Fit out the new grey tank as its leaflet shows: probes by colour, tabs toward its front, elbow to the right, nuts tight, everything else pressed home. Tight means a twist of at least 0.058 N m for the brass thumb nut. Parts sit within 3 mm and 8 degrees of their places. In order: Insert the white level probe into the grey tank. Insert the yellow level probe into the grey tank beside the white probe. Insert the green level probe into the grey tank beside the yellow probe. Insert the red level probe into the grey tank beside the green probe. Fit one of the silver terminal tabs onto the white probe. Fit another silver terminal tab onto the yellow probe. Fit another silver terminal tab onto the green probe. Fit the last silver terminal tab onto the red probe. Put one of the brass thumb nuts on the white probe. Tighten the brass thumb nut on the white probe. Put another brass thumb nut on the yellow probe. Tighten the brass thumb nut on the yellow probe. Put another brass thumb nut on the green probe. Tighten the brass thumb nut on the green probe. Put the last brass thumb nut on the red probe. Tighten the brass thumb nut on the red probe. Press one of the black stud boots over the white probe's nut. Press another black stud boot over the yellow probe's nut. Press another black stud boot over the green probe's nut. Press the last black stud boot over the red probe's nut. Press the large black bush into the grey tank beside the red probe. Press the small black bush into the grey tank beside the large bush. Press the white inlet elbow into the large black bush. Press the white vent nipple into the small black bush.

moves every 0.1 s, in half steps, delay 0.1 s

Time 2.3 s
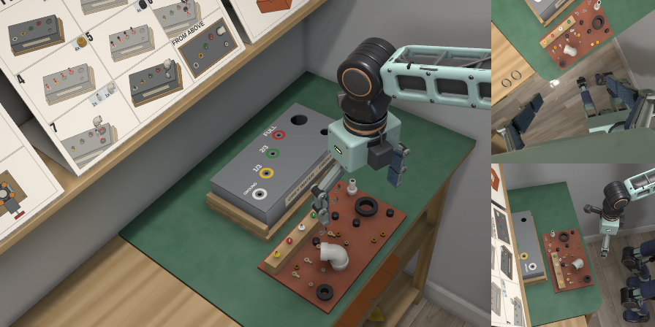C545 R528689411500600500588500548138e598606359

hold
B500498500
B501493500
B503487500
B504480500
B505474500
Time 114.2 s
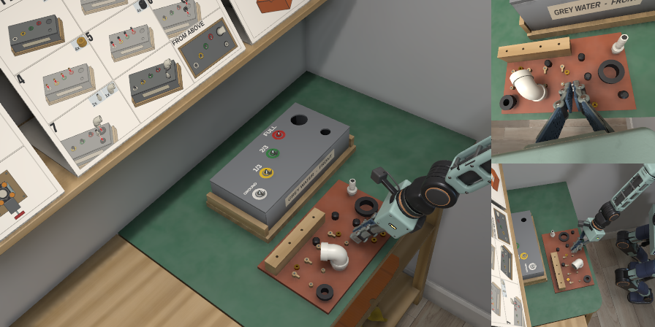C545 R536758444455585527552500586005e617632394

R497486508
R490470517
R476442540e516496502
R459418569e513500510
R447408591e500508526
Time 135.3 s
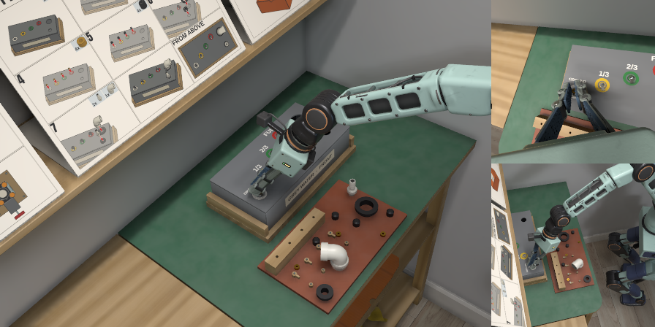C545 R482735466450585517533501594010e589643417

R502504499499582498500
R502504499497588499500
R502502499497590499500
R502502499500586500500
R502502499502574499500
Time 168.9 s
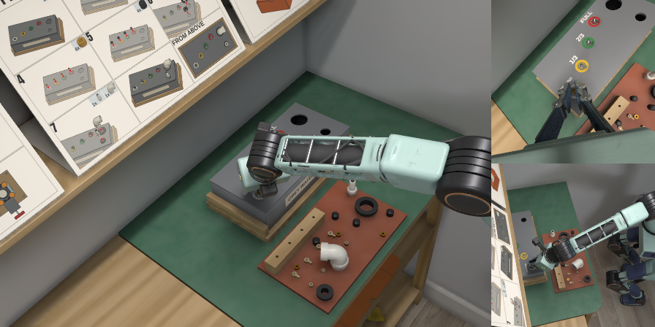C545 R482737466492585551599499517011e563653387

R500500500501516502506
R500502500501490502500
R500500500500464500500
R500500500500440500500
R500500500498422501500
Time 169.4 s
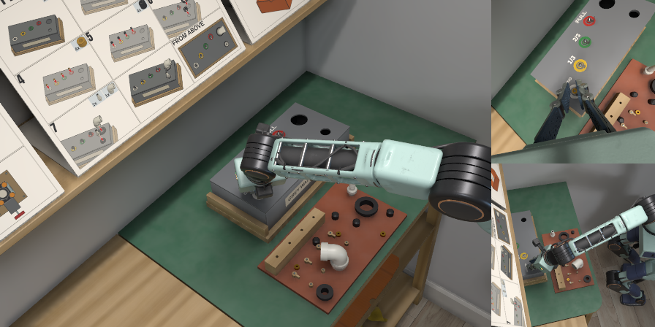C545 R482737466489585551598499522017e561655387

R502500499498412501500
R500500500498408501500
R499498498499414503500
R500500500499420503500
R500500500500422500500
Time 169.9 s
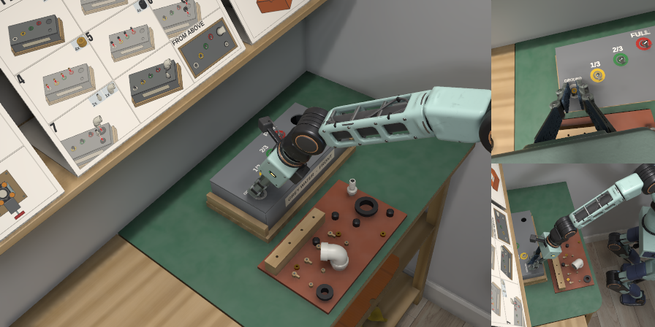C545 R482737465455585528553500585017e581642403

R498498501498422501500
R498496501496436502500
R499496503497456503500
R499500498498476501500
R500502500
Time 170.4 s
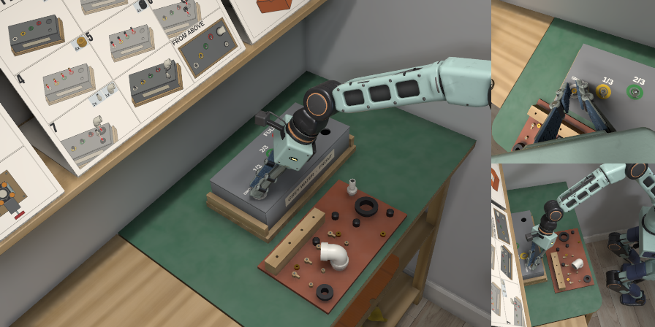C545 R482736466447585500500500600017e591646425

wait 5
R500502500
hold
hold
R500500500500510500483
R500500500500526500500
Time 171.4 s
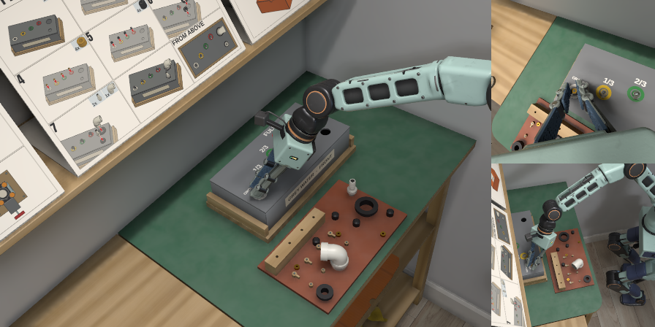C545 R482736466447585499499501600017e592647426

R500502500502548499500
R500500500502566499500
R502500499500574500500
R502500499497578499500
R502502499499580498500
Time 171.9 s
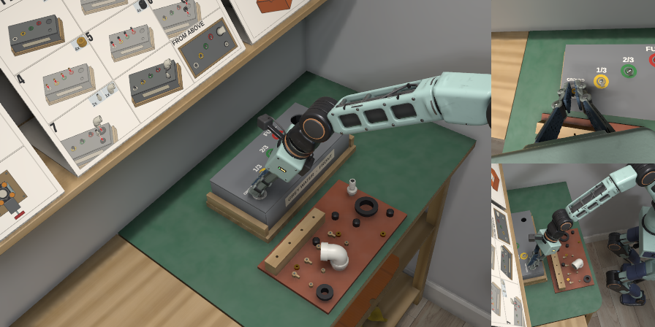C545 R482737466452585523545501589010e585642409

R502502499499586498500
R502500499500590500500
R500500500500588500500
R500498500502576499500
R500498500500554500500
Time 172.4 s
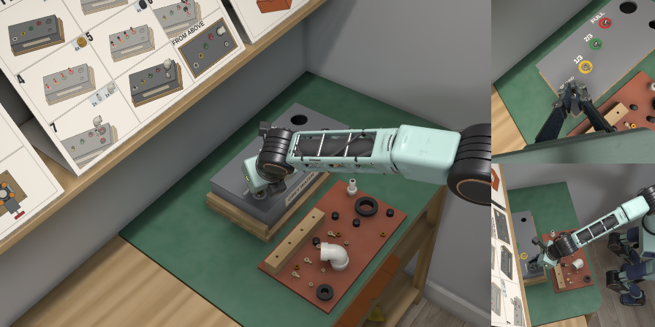C545 R482737466485585550596500529010e565651388

R499498498501530502510
R499498498501502502507
R500500500501476502500
R501502502500450500500
R502502499500430500500
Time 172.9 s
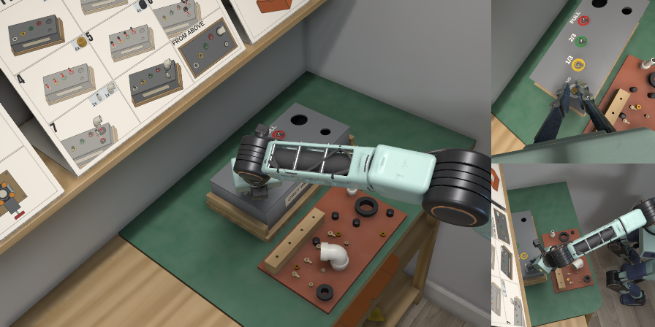C545 R482737466494585552599500511017e560656386

R502500499498418501500
R500500500498410501500
R500500500498412501500
R499498498498418501500
R498498501498420501500
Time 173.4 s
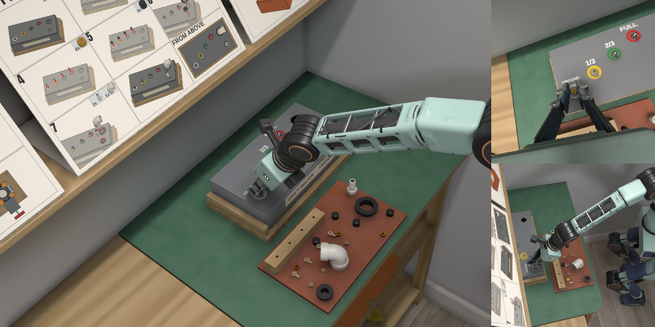C545 R482737466461585534565500576017e579643401

R498498501498422501500
R498498501499428503500
R500498500497446503500
R500500500496470502483
R500500500498500501500
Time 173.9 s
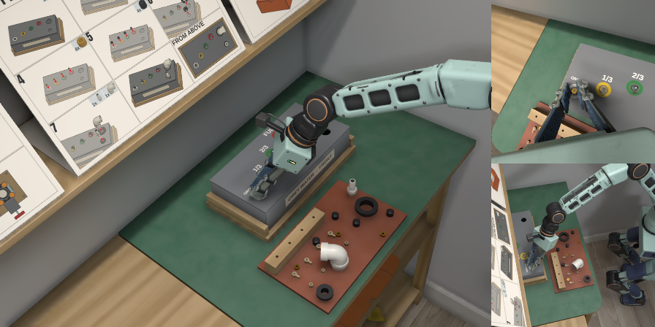C545 R482736466447585503505500600017e591646424

R500500500500526500500
R500502500499550498500
R500502500499568498500
R500502500500576500500
R502502499500578500500
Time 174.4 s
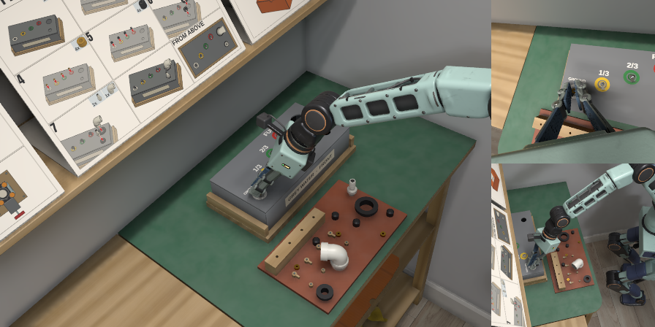C545 R482737466450585518534500594010e587643414

R500502500497582499500
R501502502497590499500
R500502500500590500500
R500500500503586501500
R500500500503574501500
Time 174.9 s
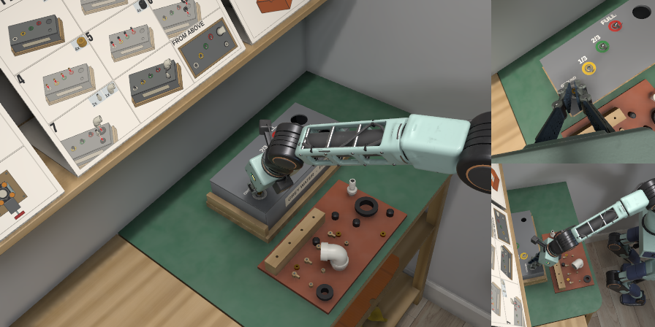C545 R482737466478586547591500542010e569648390

R500500500500550500500
R500500500500524500510
R500500500501498502507
R500500500501472502500
R500500500500446500500
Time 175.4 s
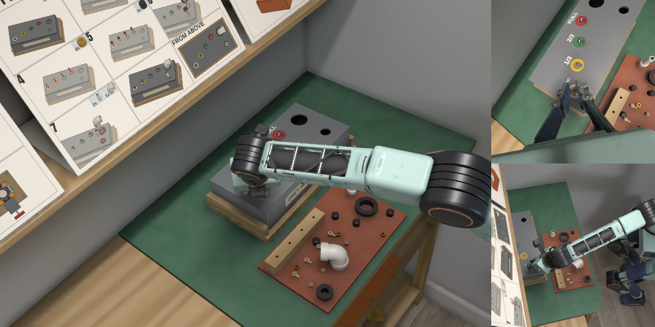C545 R482737466497585552600499506021e559658387

R500502500500428500500
R502502499498414501500
R502500499498408501500
R500498500498412501500
R498498501498420501500
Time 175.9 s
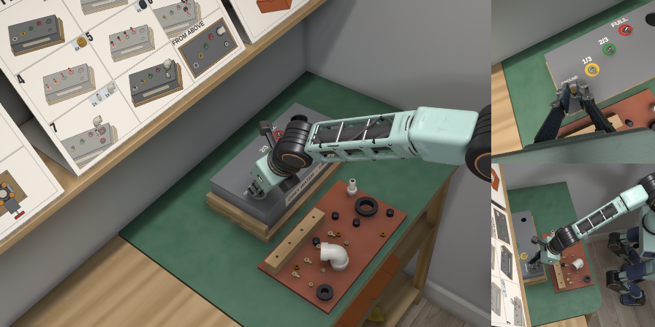C545 R482737466465585539573500568017e576643397

R498498501498424501500
R500498500498424501500e546518596
R500498500496432502500
R498498501496450502500
R498500501498476501483
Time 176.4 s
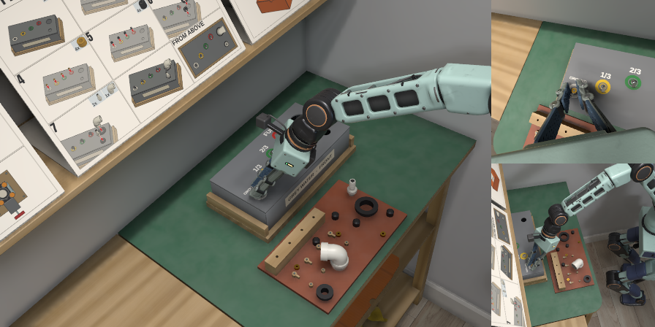C545 R482736465448585506512500599017e590645421

R499500498498504501500
R500502500498530501500
R501502502500556500500
R502502499499572498500
R502502499499576498500
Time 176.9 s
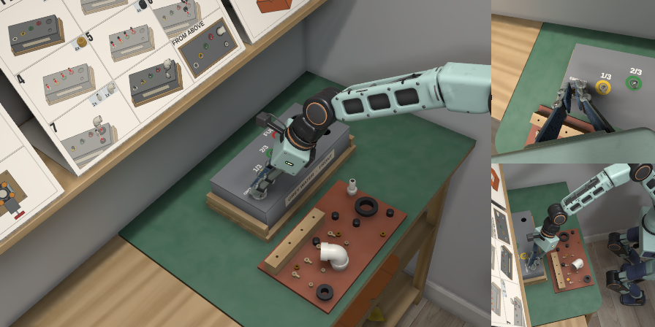C545 R482737466448585512524501597010e589644417

R502502499500578500500
R502502499500582500500
R501502502497590499500
R501502502499590498500
R500500500502584499500
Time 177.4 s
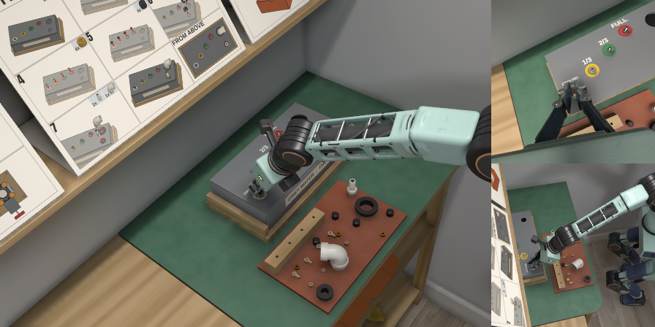C545 R482737466472585544584501554010e572646392

R502500499503568501500
R502500499501546502500
R500500500500520500510
R500500500500492500507
R500500500500466500500
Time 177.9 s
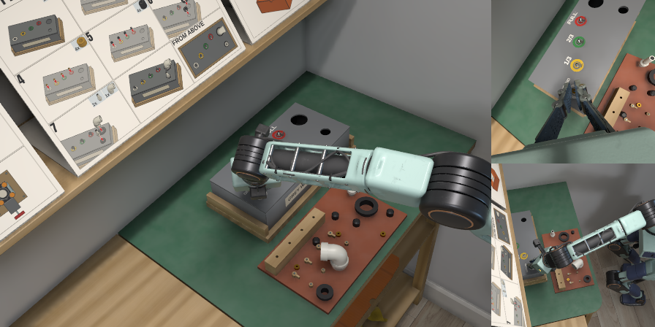C545 R482737466499585552600499503010e558659386

R500500500498442501500
R500502500498424501500
R500500500498410501500
R499500498498408501500
R500498500499414503500
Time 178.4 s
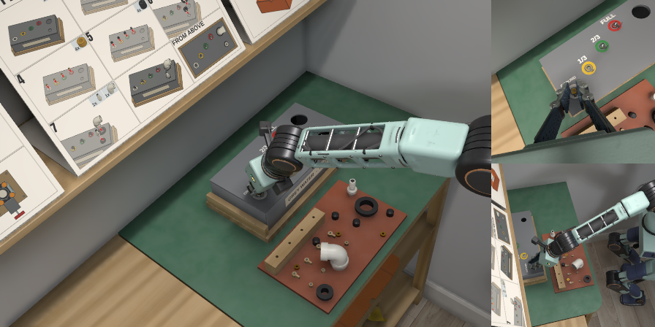C545 R482737466471585543583500556017e573646393

R500498500499420503500
R500498500500422500500
R498498501498424501500
R497498499496436502500
R501498502496454502500
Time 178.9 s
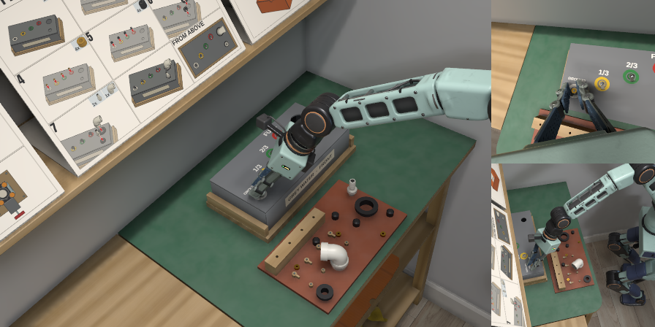C545 R482737465449585511521500598017e589644418

R500500500498474501500
hold
hold
R500500500500502500483
R500500500500512500500
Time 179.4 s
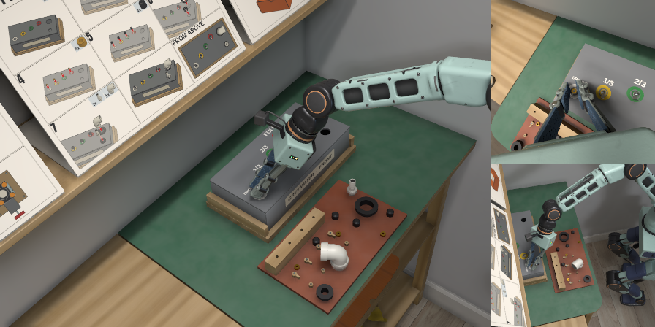C545 R482736466447585499498501600017e591647426

R500500500500526500500
R500502500500548500500
R500502500500566500500
R500502500499574498500
R500502500499576498500
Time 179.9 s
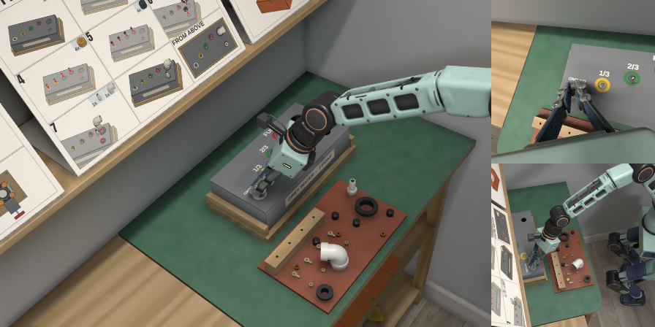C545 R482736465450585516532501595010e587643414

R500504500500580500500
R501504502500588500500
R501502502500590500500
R500502500500588500500
R500500500500576500500
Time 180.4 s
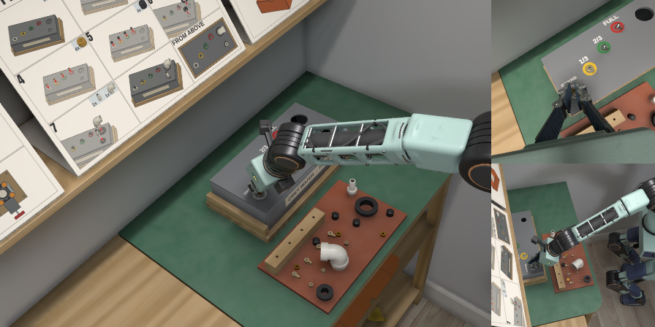C545 R482737466477585547590500545010e570648390

R500500500502554499500
R500500500501532502510
R500500500501502502507
R500500500501476502500
R499502498500450500500
